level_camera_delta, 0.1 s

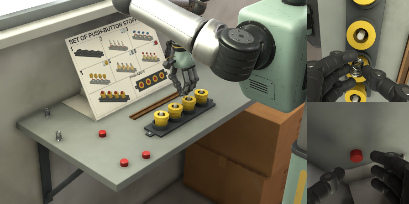R 101 880 1945, -42 86 -28, 48 -5 -88, 37, tips 0 -28 145, 23 26 146, 0 26 147, -23 26 147. L 128 832 1574, 9 99 -10, -73 13 67, 13, tips 0 14 144, 23 -10 145, 0 -17 147, -23 -9 145. Base. Camera 942, 1 49 87, 100 -3 0

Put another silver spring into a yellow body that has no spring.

R500500500500500500501t500500500m500500500r500500501 L520499520501500500487t500493498i500500500m500511496r500500500 B500500500
